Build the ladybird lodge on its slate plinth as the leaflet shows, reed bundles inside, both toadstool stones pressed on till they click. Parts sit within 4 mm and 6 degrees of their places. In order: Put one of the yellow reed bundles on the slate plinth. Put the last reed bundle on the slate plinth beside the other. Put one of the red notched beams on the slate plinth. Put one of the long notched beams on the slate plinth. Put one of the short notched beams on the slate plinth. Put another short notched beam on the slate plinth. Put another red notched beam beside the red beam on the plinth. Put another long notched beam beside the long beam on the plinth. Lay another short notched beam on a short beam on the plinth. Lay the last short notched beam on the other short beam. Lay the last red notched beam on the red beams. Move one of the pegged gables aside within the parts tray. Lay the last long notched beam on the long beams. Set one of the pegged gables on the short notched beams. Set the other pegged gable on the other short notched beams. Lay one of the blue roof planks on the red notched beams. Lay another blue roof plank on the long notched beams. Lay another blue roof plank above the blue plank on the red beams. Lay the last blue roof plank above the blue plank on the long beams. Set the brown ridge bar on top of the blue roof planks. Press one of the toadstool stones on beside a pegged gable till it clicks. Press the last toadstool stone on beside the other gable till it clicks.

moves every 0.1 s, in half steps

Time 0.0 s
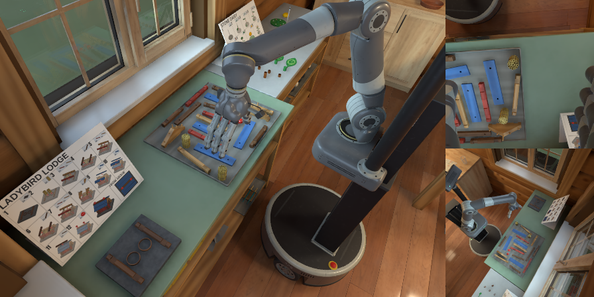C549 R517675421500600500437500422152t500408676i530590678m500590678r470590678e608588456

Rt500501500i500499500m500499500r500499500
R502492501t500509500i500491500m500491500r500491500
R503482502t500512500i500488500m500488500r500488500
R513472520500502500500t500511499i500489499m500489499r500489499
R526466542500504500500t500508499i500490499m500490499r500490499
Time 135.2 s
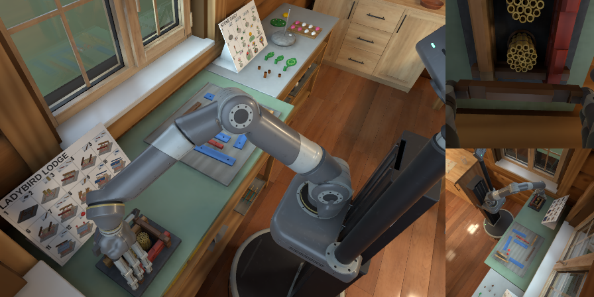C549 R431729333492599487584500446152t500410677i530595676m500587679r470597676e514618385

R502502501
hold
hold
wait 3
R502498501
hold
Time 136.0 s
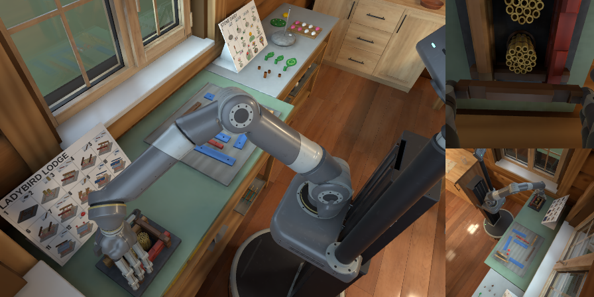C549 R431730334492599487584500446152t500410677i530595676m500587679r470597676e514618386

hold
R500500500
hold
R500508500
R501518498500498500500
R501522498
R500522500
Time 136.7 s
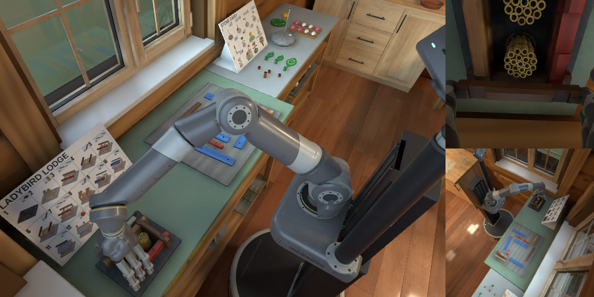C549 R431733333492599487585499447152t500410677i530595676m500587679r470597676e513619385

R502518501
R502514501
R499508502
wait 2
Rt500509503m500484505r500499500
Rt500504501m500493502
Rt500499500m500501500r500501500
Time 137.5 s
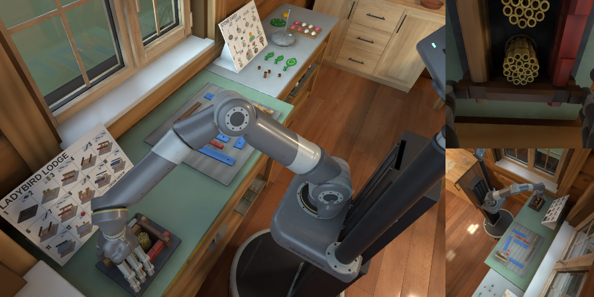C549 R431736333492599487585500447152t500410677i530595676m500587679r470595676e512621385

Rr500501500
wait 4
Ri500499501m500499501r500498501
Rt500501500i500497501r500496501
Rt500499500i500496502m500500501r500495502
Rm500500499r500496502
Ri500498501m500499500
hold
Rt500501500r500499500
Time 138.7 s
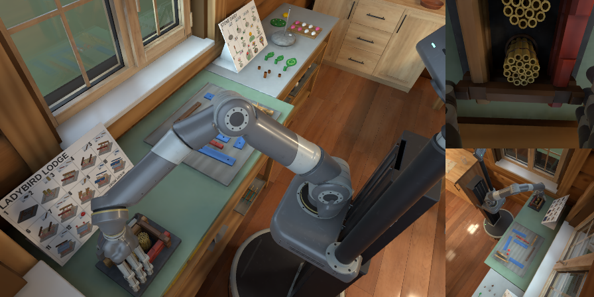C549 R431736333492599487585500447152t500407676i530591678m500591678r470591679e512621386

hold
R503496500t500501500
R503486500
R500470500t500501500
R500456503
R505450514500502500500t500506500i500493500m500493500r500493500
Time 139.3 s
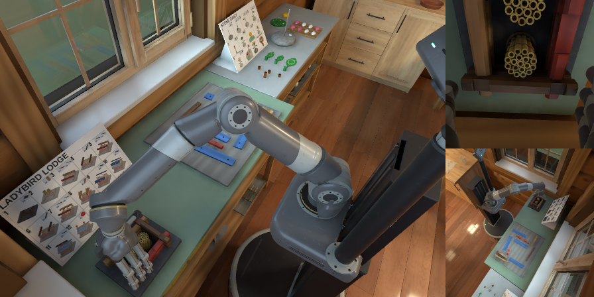C549 R431730334492599487585500447152t500408676i530591678m500590678r470591678e514618386

R517456538498506499500t500512500i500488500m500488500r500488500
R526464565500514497500i500489500m500489500r500489500
R539474595501522496500t500509499i500489499m500490499r500490499
R546482612499528494500t500507499i500489499m500489499r500490499
R550488620499532494500t500506500i500489500m500489500r500489500
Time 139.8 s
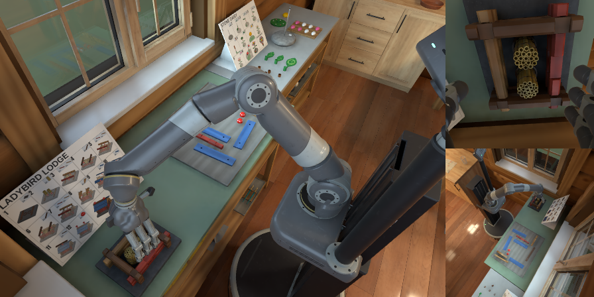C549 R439721354492599488575498434127t500422676i530573678m500573678r470573678e526607395

R550494623500534493500t500507500i500488500m500488500r500488500
R550498623502534491500t500507500i500487500m500487500r500488500
R550502623502536491500t500508500i500488500m500488500r500488500
R552504624500538493500t500508499i500488500m500488500r500488500
R552504624502540494500t500509499i500487500m500488500r500488500
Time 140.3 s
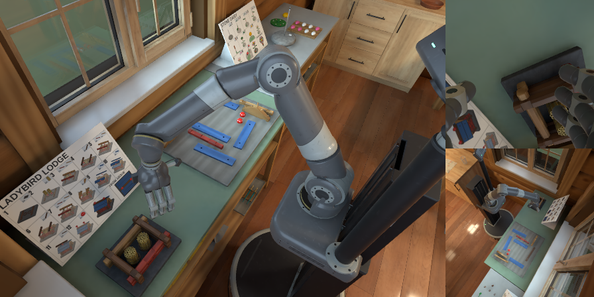C549 R453721388494599490548495412100t500432676i530555678m500555678r470556678e540599405

R550506623503540492500t500510500i500488500m500488500r500488500
R550508623503540492500t500511500i500488500m500488500r500488500
R550510623502540494500t500511500i500488500m500488500r500488500
R550510623502542494500t500511500i500488500m500488500r500488500
R550514623502542494500t500511500i500488500m500488500r500488500
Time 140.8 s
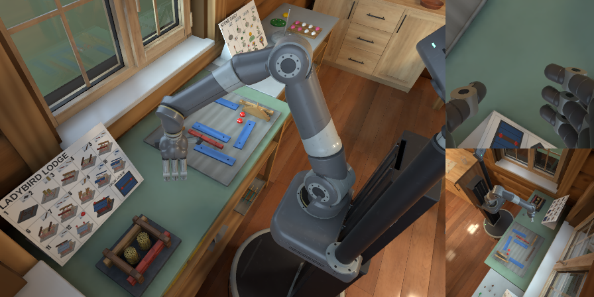C549 R467723422496600494510494401067t500446676i530537678m500537678r470538678e549597411

R550516623504540495500t500512500i500488500m500488500r500488500
R550516623504540495500t500512500i500489500m500489500r500488500
R550516623504540495500t500512500i500495500m500495500r500495500
R550520623505538496500t500512500i500496500m500496500r500495500
R548522622504536498500t500512500
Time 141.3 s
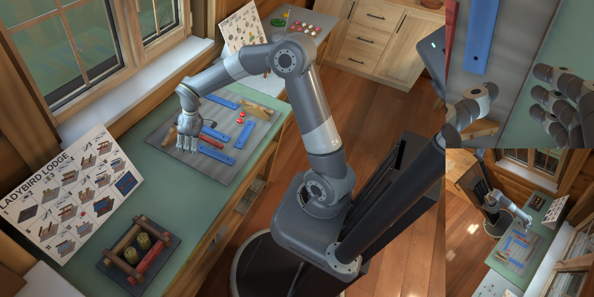C549 R481728456498600497472497404039t500462676i530524678m500524678r470525678e552600421

R548526616504534498500t500512500
R544528608504530498500t500502500i500498500m500498500r500498500
R537530588503524500500t500502500i500499500m500499500r500499500
R526528565503516500500t500502500
R515524539503510500500t500507498i500498499m500497499r500497499
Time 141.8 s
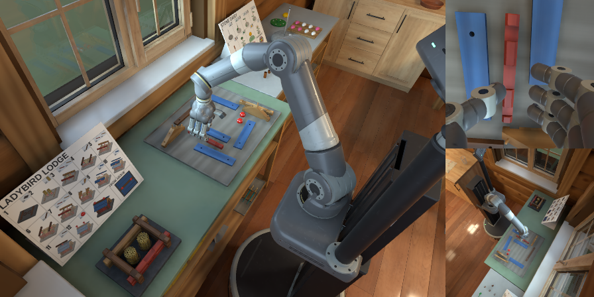C549 R491736483499600499449499414028t500471676i530522678m500522678r470522678e552608432

R507518518t500505500i500501500m500501500r500501500
Rt500504499i500499500m500499500r500499500
Rt500501500i500501500m500502500r500502500
Ri500501500m500501500
hold
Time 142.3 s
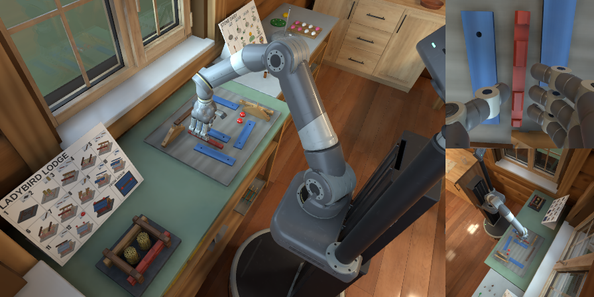C549 R492738485499600500447500415023t500476675i530522678m500522678r470522678e552609433

R500500500
hold
R500504500
R501512498
R501524498
R501540498
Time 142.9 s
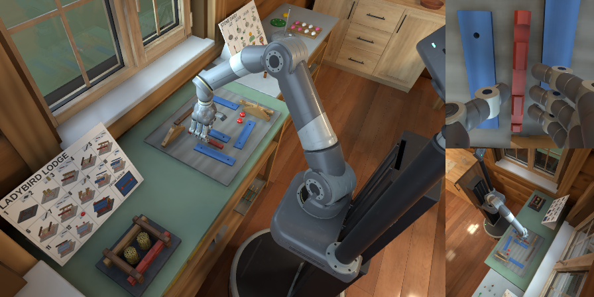C549 R492742485499600500447500415023t500476675i530522678m500522678r470523678e551610434

R501546498498500499500
R500536500
R502520501
R502508501
R500502500
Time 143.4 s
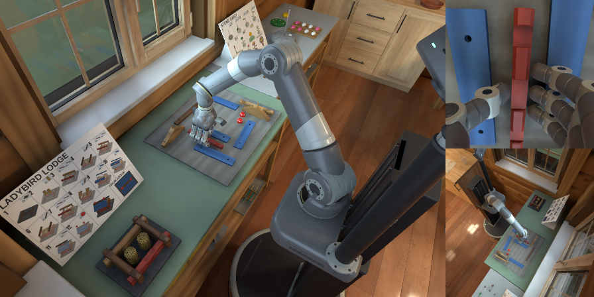C549 R493749485500600499447499415023t500476675i530522677m500522678r470523678e549614437

Rt500501500i500499500m500498500r500498500
Rt500504500i500496500m500496500r500496500
Rm500496500r500496500
Rm500496500r500496500
Rt500499500i500496500m500496500r500496500
Rt500507498i500497499m500497499r500497499
Rt500517493i500493497m500492497r500492497
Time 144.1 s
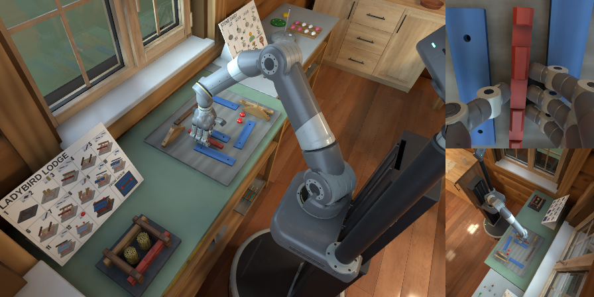C549 R493749485500600499447499415016t500478675i530518678m500518678r470518678e549614437

Rt500527488i500489495m500488495r500488495
Rt500525488
Rt500524489i500487496m500486495r500487495
hold
Rt500523490
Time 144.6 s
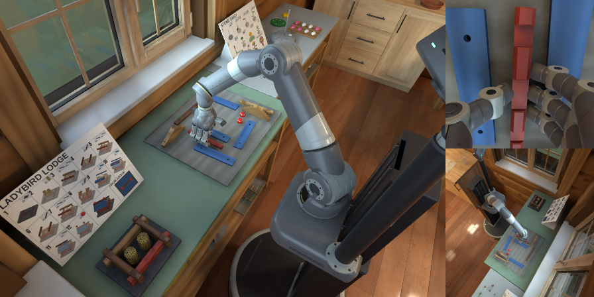C549 R493749485500600499447499415014t500481675i530518678m500518678r470518678e549614437

Ri500487495
hold
R500490500
R500476497503500500500t500522490m500487495r500488495
R496462485503498500500
R491452468500494500500
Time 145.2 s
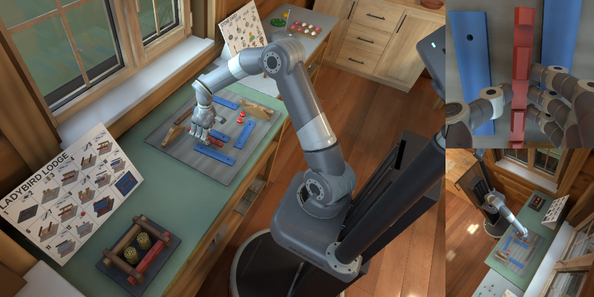C549 R492743482500600501448500415014t500481675i530518678m500518678r470518678e550611434

R481452438500486500500
R471454408498476499500
R467460385500468497500
R462466374500462497500
R462470368498460499500
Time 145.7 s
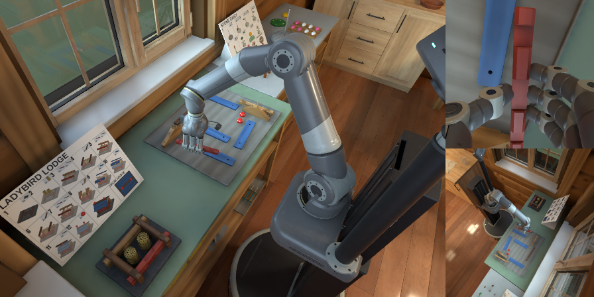C549 R484732454501600501473501404014t500481675i530518678m500518678r470518678e551601421

R462474368497458498500
R460478370497456498500
R460482370497454498500
R462482368497454498500
R462484368496452499500
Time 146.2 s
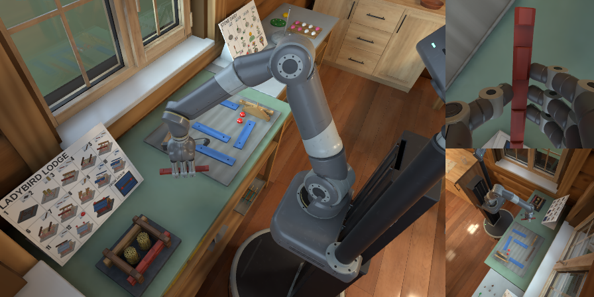C549 R473726418502600500516499401014t500481675i530518678m500518678r470518678e549596409

R462488368496452499500
R460490367497454498500
R460492367497454500500
R460492367497454500500
R462494368496456499500
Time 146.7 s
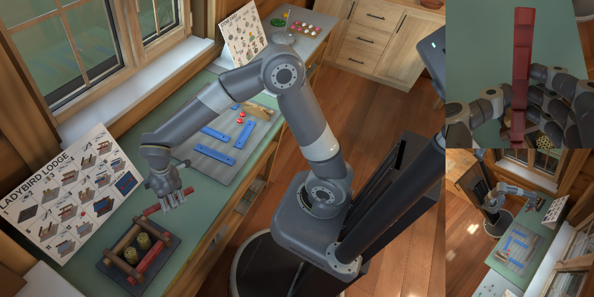C549 R463723381504600499558497418014t500481675i530518678m500518678r470518678e541598400

R460498367496458499500
R462502368497460500500
R462504371497462500500
R467510388496468502500
R475516411496476502500
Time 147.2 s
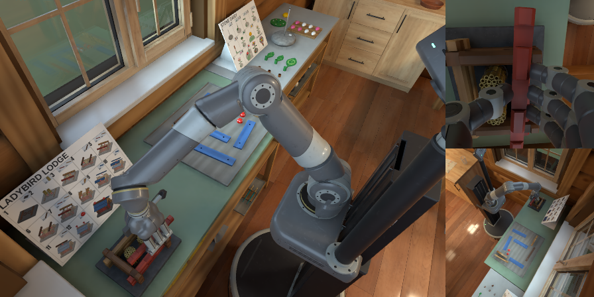C549 R453725347505600498582495443014t500481675i530518678m500518678r470518678e526606391

R483518442499486502500
R491518468499494502500
R497512488
R500504497
R500500500
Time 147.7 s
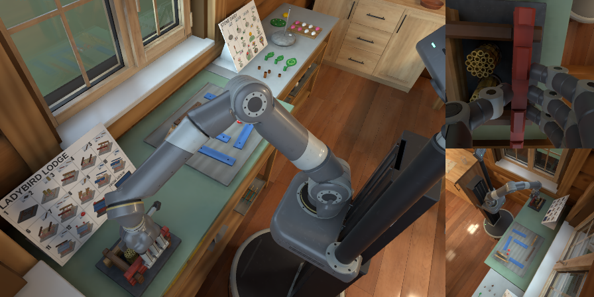C549 R451728341505600497585495447014t500481675i530518678m500518678r470518678e521610387

hold
hold
R502506501
R502512501500498500500
R502516501
R502516501
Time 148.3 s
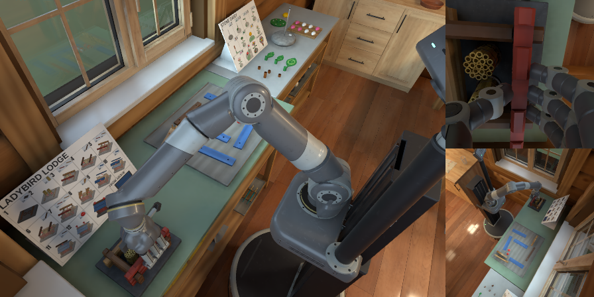C549 R451731341505600497585495448014t500481675i530518678m500518678r470518678e520611388

R500514500
R500512500
hold
R502502501
hold
hold
R500500500
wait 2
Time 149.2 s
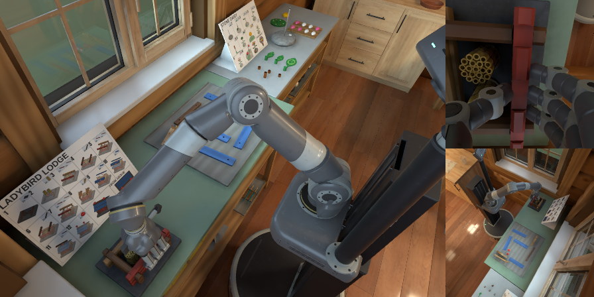C549 R451733341505600497585495448015t500479675i530518677m500518678r470518678e519612387

hold
Rt500515494i500491497m500490496r500491497
Rt500504498i500497499m500497499r500497499
Rt500499500i500501500m500501500r500501500
Rt500498500i500502500m500502500r500502500
Rt500498500i500503500m500503500r500503500
hold
Ri500501500
hold
Ri500501500m500502500r500501500
Rt500499500
Rt500498501i500502500r500501500
R500496500r500501500
R500488500
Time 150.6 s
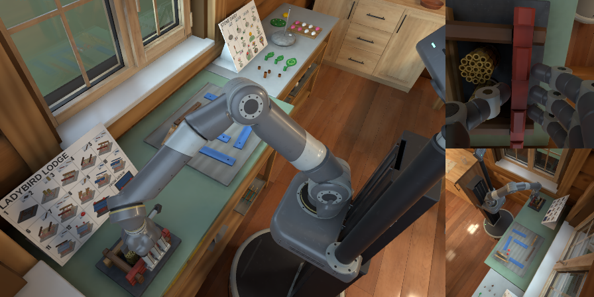C549 R451733341505600497585495448024t500476675i530523678m500523678r470522678e520612388

R502476504t500498500r500501500
R508466516501502498500t500499500r500501500
R519462532501506498500
R533460560500512500500
R548462586500516500500
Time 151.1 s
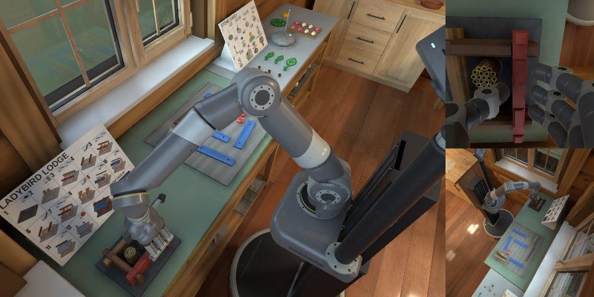C549 R454725346505600498583495445025t500475676i530523678m500523678r470523678e527605391

R561466606501520498500
R564472614501522498500
R566478618503524500500
R567480621503526500500
R566482618501528498500
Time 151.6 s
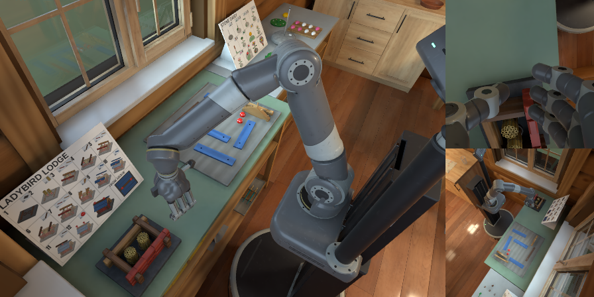C549 R472717379503600498568497427025t500475676i530523678m500523678r470523678e550592398

R566484618502530497500
R565486619502532497500
R567488621501534498500
R568490619503534500500
R568490619503534500500
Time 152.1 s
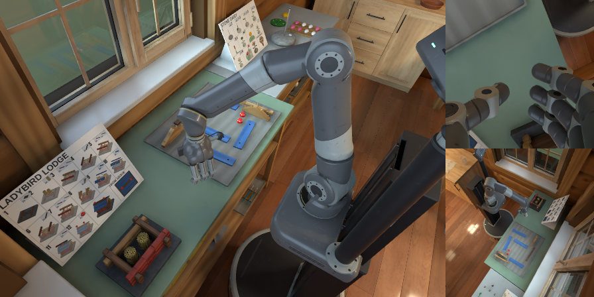C549 R491713412503600498543497410025t500475676i530523678m500523678r470523678e567586397

R566490618503536500500
R567494621503536500500
R565494619503536500500
R565496619503536500500
R568498619503534500500
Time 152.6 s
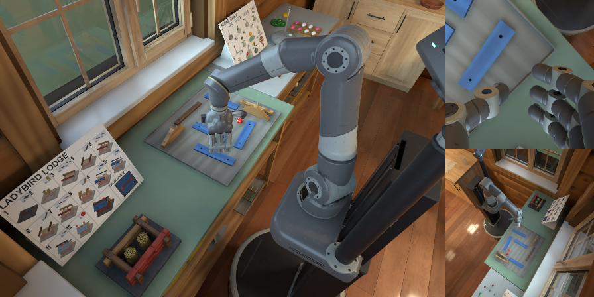C549 R509711445501600499510499401025t500475676i530523678m500523678r470523678e574585400

R568498619501534498500
R568498619503532500500
R567502621503532500500
R567504621503530500500
R565506619503528500500
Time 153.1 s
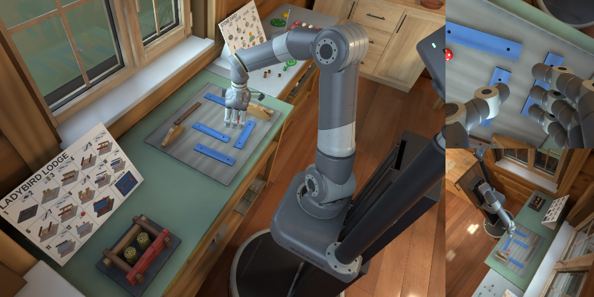C549 R527711478501600499479499402025t500475676i530523678m500523678r470523678e577588413

R566508618503526500500
R566510618503524500500
R566514618502522501500
R566520618502522501500
R564526614503520500500
